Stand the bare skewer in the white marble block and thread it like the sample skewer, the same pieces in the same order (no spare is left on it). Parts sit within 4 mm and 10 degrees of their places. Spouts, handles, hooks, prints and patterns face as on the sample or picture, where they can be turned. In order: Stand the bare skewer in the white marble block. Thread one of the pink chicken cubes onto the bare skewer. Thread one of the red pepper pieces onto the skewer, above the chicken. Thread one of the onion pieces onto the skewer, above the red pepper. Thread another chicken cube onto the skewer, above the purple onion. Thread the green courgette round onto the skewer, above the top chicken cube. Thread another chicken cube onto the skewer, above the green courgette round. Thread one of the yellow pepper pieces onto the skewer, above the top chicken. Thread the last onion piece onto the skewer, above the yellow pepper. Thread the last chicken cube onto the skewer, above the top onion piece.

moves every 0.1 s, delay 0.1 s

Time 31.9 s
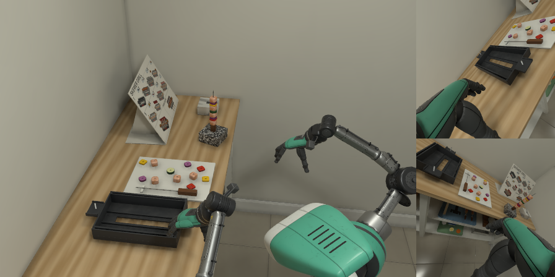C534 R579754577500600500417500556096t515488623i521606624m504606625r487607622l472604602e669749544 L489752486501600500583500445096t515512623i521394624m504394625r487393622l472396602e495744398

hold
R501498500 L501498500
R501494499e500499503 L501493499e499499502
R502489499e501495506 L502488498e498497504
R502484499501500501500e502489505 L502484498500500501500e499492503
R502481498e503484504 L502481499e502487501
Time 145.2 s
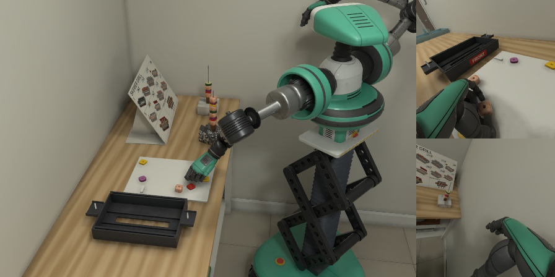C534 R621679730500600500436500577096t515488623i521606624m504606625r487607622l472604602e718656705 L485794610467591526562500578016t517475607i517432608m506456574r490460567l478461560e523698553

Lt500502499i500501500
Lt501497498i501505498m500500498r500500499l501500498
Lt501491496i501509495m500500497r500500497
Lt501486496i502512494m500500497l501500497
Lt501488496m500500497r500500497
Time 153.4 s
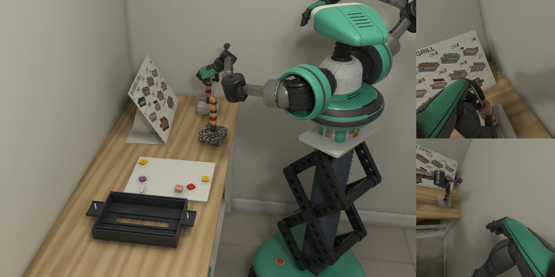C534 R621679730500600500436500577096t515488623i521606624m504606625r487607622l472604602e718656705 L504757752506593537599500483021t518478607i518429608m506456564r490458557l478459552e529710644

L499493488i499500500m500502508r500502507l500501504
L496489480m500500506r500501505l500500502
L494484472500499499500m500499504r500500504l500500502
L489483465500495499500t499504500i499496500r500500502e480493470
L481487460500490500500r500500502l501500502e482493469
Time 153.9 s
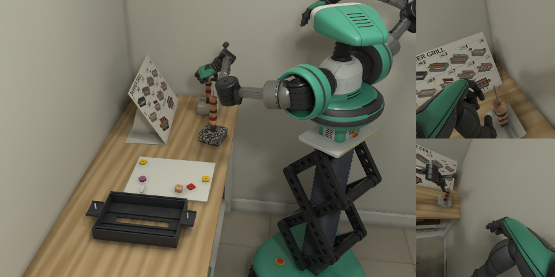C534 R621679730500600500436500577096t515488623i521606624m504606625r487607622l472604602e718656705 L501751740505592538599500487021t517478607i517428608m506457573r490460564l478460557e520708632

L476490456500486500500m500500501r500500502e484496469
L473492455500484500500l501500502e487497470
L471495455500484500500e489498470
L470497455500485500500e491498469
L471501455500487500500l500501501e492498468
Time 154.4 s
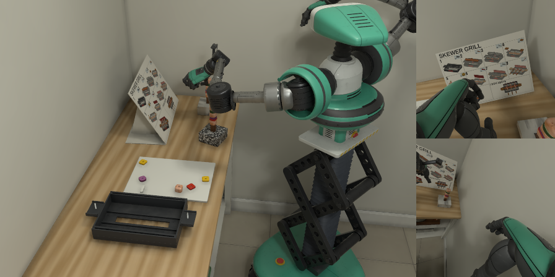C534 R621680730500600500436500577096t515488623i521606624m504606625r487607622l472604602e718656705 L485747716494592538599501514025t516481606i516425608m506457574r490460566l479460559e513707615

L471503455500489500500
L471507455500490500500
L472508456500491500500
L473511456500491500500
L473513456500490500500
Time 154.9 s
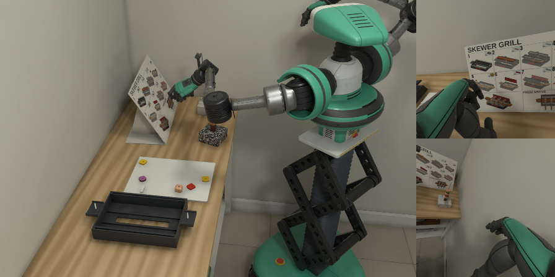C534 R621679730500600500436500577096t515488623i521606624m504606625r487607622l472604602e718656705 L469751692486592537594501533025t516481606i516425608m506457574r490460566l478461560e510707597

L474515456500489500500e501498474
L475517457500487500500e502497477
L476519457500485500500
L477521457500484500500
L477522457501483501500
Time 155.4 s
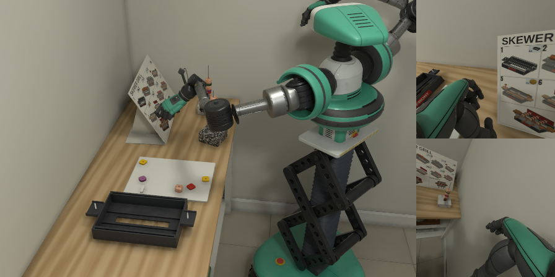C534 R621679730500600500436500577096t515488623i521606624m504606625r487607622l472604602e718656705 L454761669478592533583500556025t516481606i516425608m506457574r490460566l478461560e511707585

L477522458501482501500
L478523459500481500500
L479524459500481500500
L481525462500483500500
L483527467500486501500e501504502
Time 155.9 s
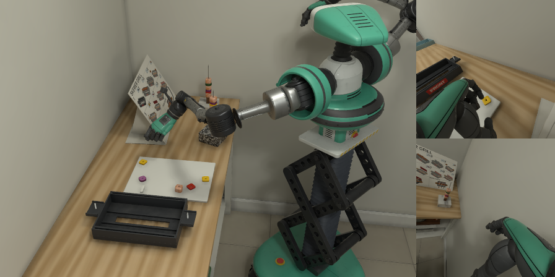C534 R621679730500600500436500577096t515488623i521606624m504606625r487607622l472604602e718656705 L441774646467591524560500580025t516481606i516425608m506457574r490460566l478461560e513710582

L487526475500490501500
L490523483500494500500
L494519489500497500500
L497512494500498500500
L499506497
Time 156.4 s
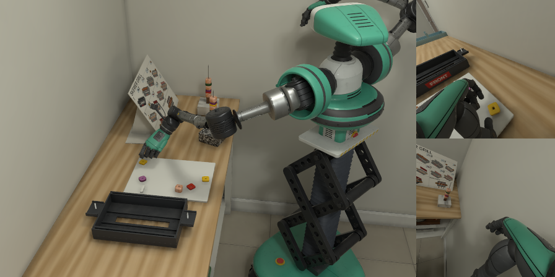C534 R621680730500600500436500577096t515488623i521606624m504606625r487607622l472604602e718656705 L436786637464591521550500587025t516481606i516425608m506457574r490460566l478461560e513713584

hold
hold
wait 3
L500499501
hold
hold
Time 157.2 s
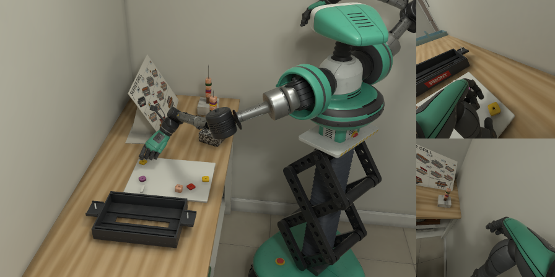C534 R621679730500600500436500577096t515488623i521606624m504606625r487607622l472604602e718656705 L436786637464591521550500587025t516481606i516425608m506457574r490460566l478461560e513713584

hold
L494505501500499500500t500499500i500502500
L488511501t500495499i501506498m500500498r500500498l500499499
L488514501500499500500t500498499i500502499m500499500r500501500l501500500
L490515501t501494499i501505499m500500498r500500498l501499498
L493515501500499501500t500501500i499498501m500500501r500500501l500500501
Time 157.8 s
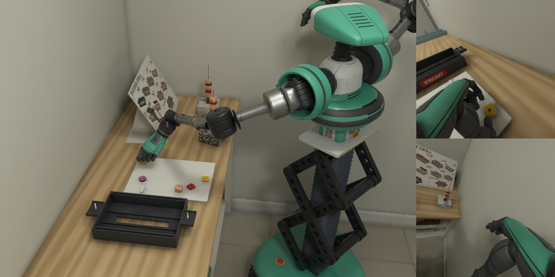C534 R621680730500600500436500577096t515488623i521606624m504606625r487607622l472604602e718656705 L432791638464591520549500587021t516478606i517429607m506456573r490460565l479461559e513717590

L497514500l500500501
L499511500t500503501
L500508500500500500500i500499500
hold
hold
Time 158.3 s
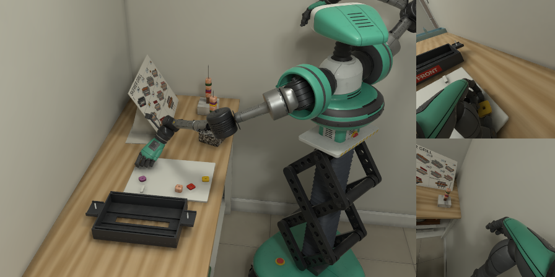C534 R621679730500600500436500577096t515488623i521606624m504606625r487607622l472604602e718656705 L430797638463591520548500588022t517479606i517427607m506456574r490460566l479461560e514720594

hold
L500500500t500498500i500502500
L500498500t500495499i501505499m500500499r500500499l500500499
Lt500490498i501509497m500500497r500500497l501500497
Lt501486496i502512495
Li502510497m500500497r500500497l501499497
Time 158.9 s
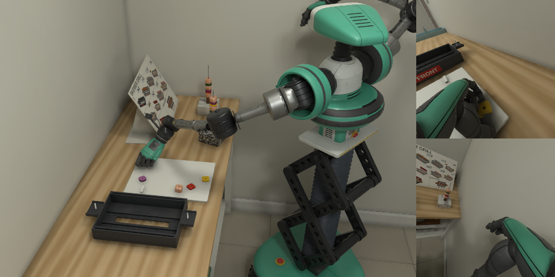C534 R621680730500600500436500577096t515488623i521606624m504606625r487607622l472604602e718656705 L431797638464591520548500588014t517474605i517432606m506456572r490460564l479461557e514719593

Lt501493498i501507498m500500497r500500497l501500497
Lt500498499i500503500m500500497
Li500503499m500500497r500500497l500500498
Lt500495499i501505499m500500497r500500497l500500498
L500498500m500500497l500500498
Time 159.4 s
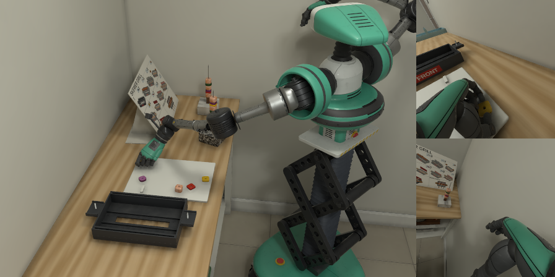C534 R621679730500600500436500577096t515488623i521606624m504606625r487607622l472604602e718656705 L431797638464591520548500588013t517473606i517433607m506456567r490460560l479461554e514719593

L500491500i501506499m500500497r500499497l500499498
L501483501t500494498m500500497
L504475505500503500500m500499498l500499499
L507470511500506500500
L513469520500510500500t501493497i501507497m500499499r500499499l500499499e496485487
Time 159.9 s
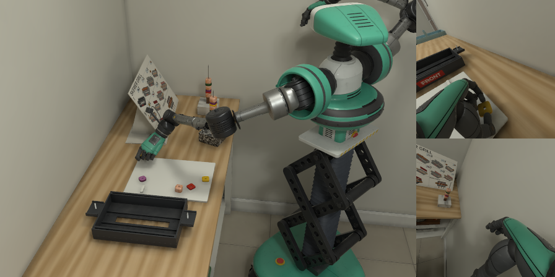C534 R621679730500600500436500577096t515488623i521606624m504606625r487607622l472604602e718656705 L432786640464591521552500586013t517473606i518434608m506455563r490459557l478459552e513715588

L519472530499514499500t501491497i501508497e497486490
L522473535499517499500t501490496i502510496r499498499e498489493
L522473537499518499500t500491497i501508497
L522473537500518500500t500490496i501509496
L523475537500517500500t500493497i500506497
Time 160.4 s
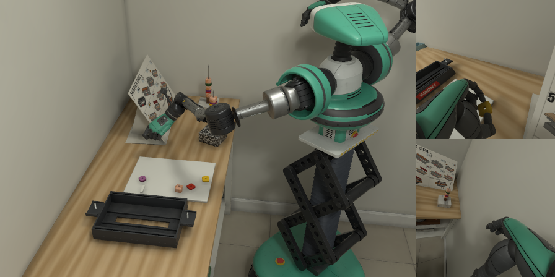C534 R621679730500600500436500577096t515488623i521606624m504606625r487607622l472604602e718656705 L444771659473591530575501566013t517473607i517434608m506455563r490457556l478458551e512709585

L523475537500516499500
L523475538500516499500
L524477539499514500500e497494511
L524478539500513500500
L524479539500511499500
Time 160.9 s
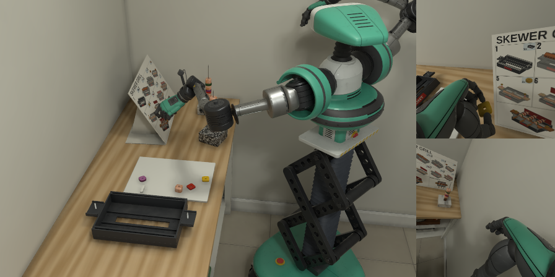C534 R621680730500600500436500577096t515488623i521606624m504606625r487607622l472604602e718656705 L458758679482592535591501542013t517473607i517434608m506455563r490457556l478459551e511707590

L525479540500510499500
L525481541500509500500
L525483541500507500500e500498528
L525483541500507500500e501496531
L526483541500508500500e502495532
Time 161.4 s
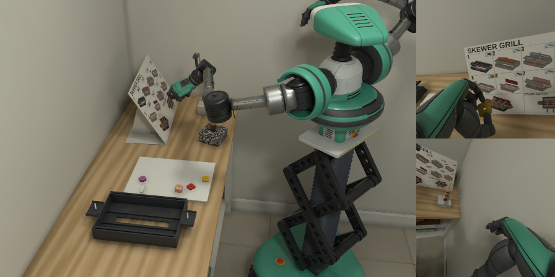C534 R621679730500600500436500577096t515488623i521606624m504606625r487607622l472604602e718656705 L473748701489592537596501527013t517473607i517434608m506455563r490457556l478459551e511706604

L526484541500508500500e504497532
L526484541500509500500e505496532
L526484541500510500500e506493532
L526485541500511500500
L526485542500512500500
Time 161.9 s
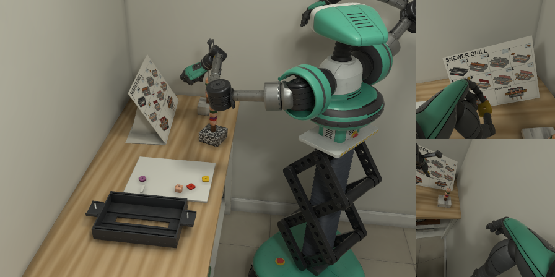C534 R621680730500600500436500577096t515488623i521606624m504606625r487607622l472604602e718656705 L488739724496592538600501509013t517473607i517434608m506455563r490457556l478459551e514703622

L525485541500513500500
L523486537500512500500i501507497
L520488532500511500500
L516490526500509500500
L513492520500507500500e508493515
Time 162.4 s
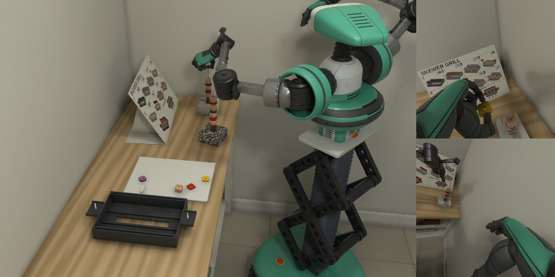C534 R621680730500600500436500577096t515488623i521606624m504606625r487607622l472604602e718656705 L500733743504593537599500488013t517473607i517434608m506455563r490457556l478459551e521701636

L509495513500505500500e505494509
L505497508
L501498503501501500500
hold
L500500499500500500500
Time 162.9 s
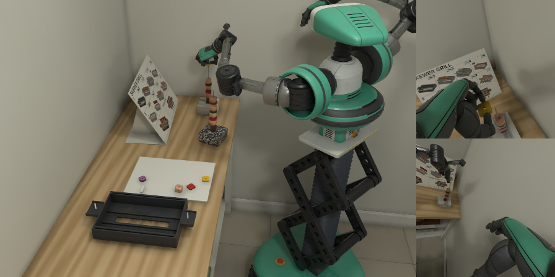C534 R621680730500600500436500577096t515488623i521606624m504606625r487607622l472604602e718656705 L503731747506593537599500483013t517473607i517434608m506455563r490457556l478459551e522699639

hold
L501500501
L502501508
L503503514
L503505513500500499500
L502506509
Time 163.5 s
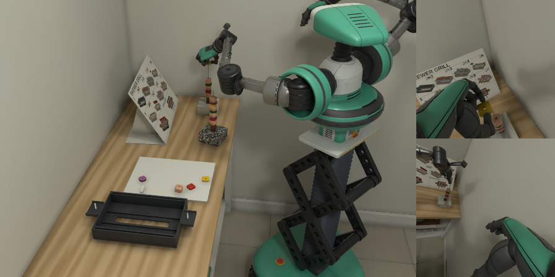C534 R621679730500600500436500577096t515488623i521606624m504606625r487607622l472604602e718656705 L504732750506593537599500483013t517473607i517434608m506455563r490457556l478459551e526699643

L501507504500500498500
L500509501500500498500
L500509500500500498500
L500511500499500497500t500493498
L500515500499500497500t500492497i501508496
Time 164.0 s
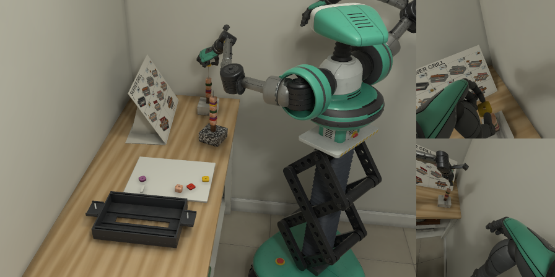C534 R621679729500600500436500577096t515488623i521606624m504606625r487607622l472604602e718656705 L505736752510592537598496483013t517473606i517434607m506455563r490457556l478459551e527701644

L500519500499500497500t501490497i502510496
L499521500499500496500t501489496i502511495
L499521500500500496500t500487495i502512495
L500522499t500486494i502513494
L500522499499499498500
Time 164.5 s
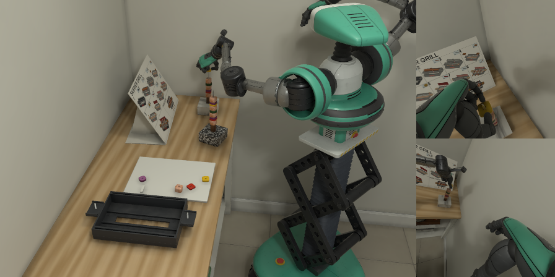C534 R621679729500600500436500577096t515488623i521606624m504606625r487607622l472604602e718656705 L505745752515592536598490483013t518473606i517434607m506455563r490457556l478459551e528705644

L500522500
L500521500
L500517500500500499500
L500513500e500501500
Le500499500
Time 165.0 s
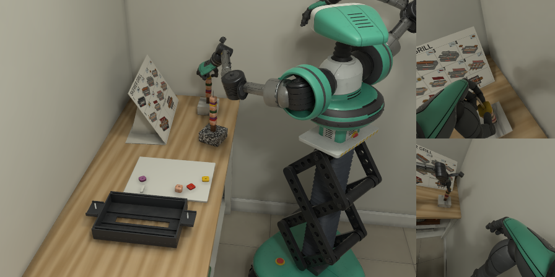C534 R621679730500600500436500577096t515488623i521606624m504606625r487607622l472604602e718656705 L505753752517592536598488483012t518472606i518435606m506455563r490457556l478459551e529707645

hold
hold
hold
L500502499t500494498i501506498
L500501499t500501500i500501500
L500500500i500499500
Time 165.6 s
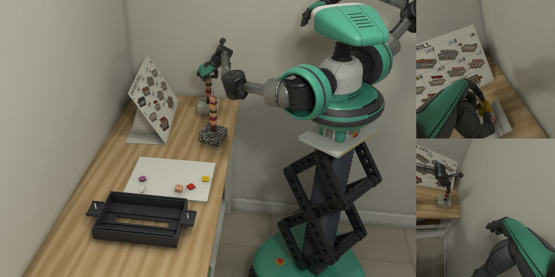C534 R621680730500600500436500577096t515488623i521606624m504606625r487607622l472604602e718656705 L505753752517592536598488484011t517471606i518435606m506455563r490457556l478459551e529707645

Lt500502500i500498500
L500501500t500503500i500498500
Lt500504501i500497500
Lt499504501i499497500
Lt499502500
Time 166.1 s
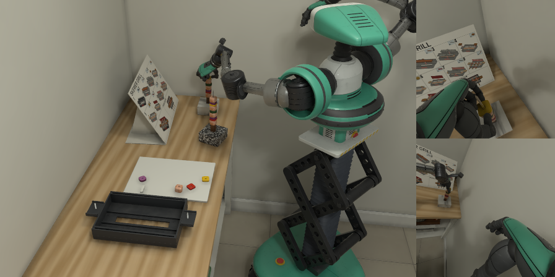C534 R621679730500600500436500577096t515488623i521606624m504606625r487607622l472604602e718656705 L505754752517592535598488484017t517475606i518432606m506455563r490457556l478459551e529707645

Lm500501502r500501501l500501501
Li500499501m500501505r500502503l501502503
L500497496m500502507r500502506l501502505
L499493488i500499501m500501507r500501504
L496489479m500500506
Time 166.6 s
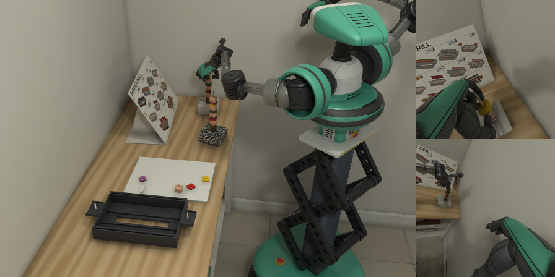C534 R621680730500600500436500577096t515488623i521606624m504606625r487607622l472604602e718656705 L505753751517592536598488483018t516477606i517430607m506457568r490460560l479461555e527707642

L494485471500499500500r500500502l500500502
L489485464499497500500t500505500i499495500m500500503
L482490457500493501500r500500502l500500502
L478495453500490501500m500500501r500500502e481498460
L475498452500489501500r500500502l501500502
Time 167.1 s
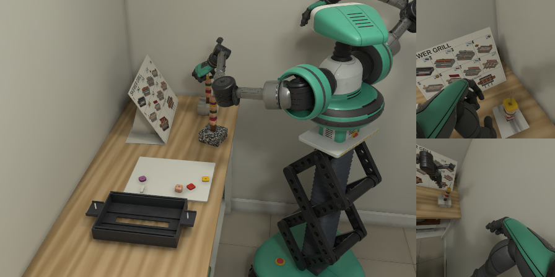C534 R621680730500600500436500577096t515488623i521606624m504606625r487607622l472604602e718656705 L498747732513592537599490491025t516481606i516425607m506457574r490459563l478461558e516707624

L474500452500489502500r500500502
L475501452500489502500r500500502
L475504452500490502500
L475505453500491501500e495497461
L476507453500492501500e497495461
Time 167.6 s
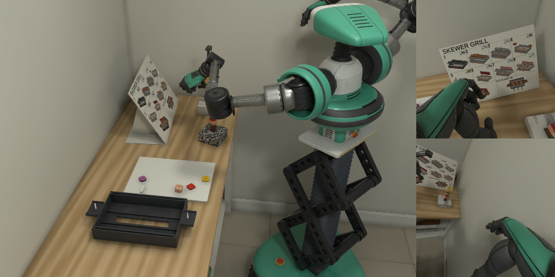C534 R621679730500600500436500577096t515488623i521606624m504606625r487607622l472604602e718656705 L483748707502592539599494511026t517482606i516425607m506457574r490460566l479461559e510707602

L476508453500493501500
L477511452499494501500
L478512452499494501500
L479512452500494501500
L480513452500495501500
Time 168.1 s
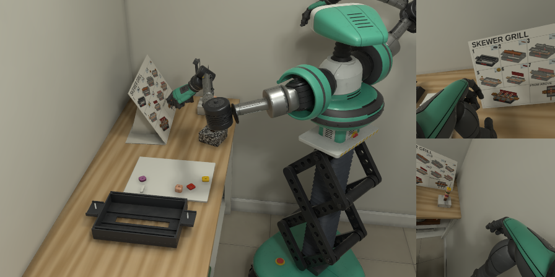C534 R621679730500600500436500577096t515488623i521606624m504606625r487607622l472604602e718656705 L469753681495592539597496523026t517482606i516425607m506457574r490460566l479461559e512705581

L481514452500495501500
L482515452500495501500
L482515452500495501500
L482516452500496501500
L482516452500496501500
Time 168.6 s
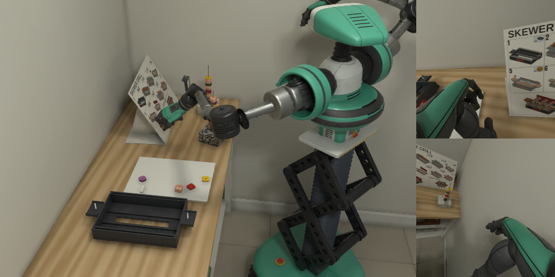C534 R621679730500600500436500577096t515488623i521606624m504606625r487607622l472604602e718656705 L458761655489592539595497532026t517482606i516425607m506457574r490460566l479461559e517700563

L482516451500496501500
L482515451500496501500
L482515452500495501500
L482516452500495500500
L482516452500496500500
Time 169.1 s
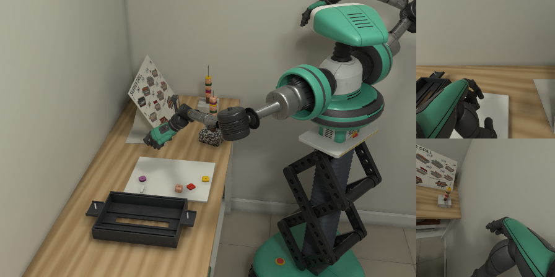C534 R621679730500600500436500577096t515488623i521606624m504606625r487607622l472604602e718656705 L447770628485591538592499540026t517482606i516425607m506457574r490460566l479461559e523694553

L483518456500496501500
L486522462500496501500
L489524471500497501500
L493523480500498501500
L495518488
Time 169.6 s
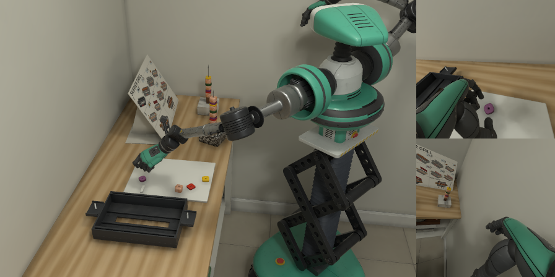C534 R621679729500600500436500577096t515488623i521606624m504606625r487607622l472604602e718656705 L439782608481591537589500546026t516482606i516425607m506457574r490460566l479461559e524694552

L497512493
L499506497500499500500
hold
hold
hold
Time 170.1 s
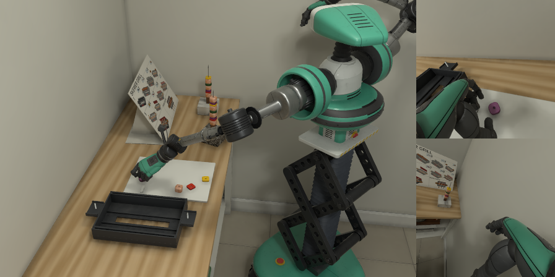C534 R621679730500600500436500577096t515488623i521606624m504606625r487607622l472604602e718656705 L438786605481591537588500547026t516482606i516425607m506457574r490460566l479461559e523696553

L495505504t500499500
L490511508500499500500t500497500i501504499m500500499r500500499l500500499
L489515508t500499500i500502500m500499500r500501500l500500501
L490516507t500497500i500503500m500500499r500500499l501500500
L494516504t501493498i501507498m500500497r500500498l500500498
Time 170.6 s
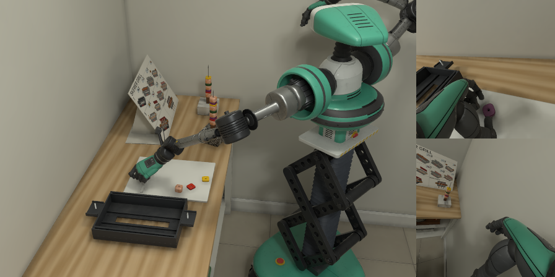C534 R621680730500600500436500577096t515488623i521606624m504606625r487607622l472604602e718656705 L434792609481591537588500547023t516480606i517427607m506456574r490460566l479461560e520702558

L497514502t500500501i500501500m500500501r500499500l501500500
L499511500t500502501i500498501r500500501l500500501
L500508500m500500502e497502506
L500504500
hold
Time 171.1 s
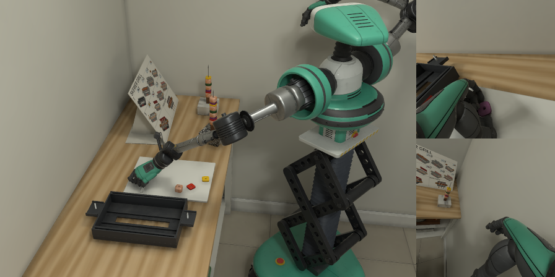C534 R621679730500600500436500577096t515488623i521606624m504606625r487607622l472604602e718656705 L433797609480591537588500548022t517479606i517428607m506456574r490460566l479461560e519704561

hold
Li499499500
Lt500499500i500501500
L501500500t500496500i500504499m500500499r500500499l500500499
L501498500t500491498i501509497m500500497r500500497l500500497
L500497500t500486496i502513495l501500497
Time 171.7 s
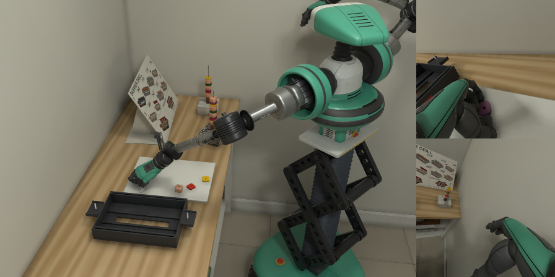C534 R621680730500600500436500577096t515488623i521606624m504606625r487607622l472604602e718656705 L433797609480591537588500547016t517475606i517431606m506456573r490460565l478461559e519704561

Lt501487496i502512496m500500497r500500497
Lt501492498i501508498m500500497r500500497l501499497
Lt501497499i501504500m500500497
Lm500500497r500500497
Lt500495498i501506498m500500497r500500497l500500498
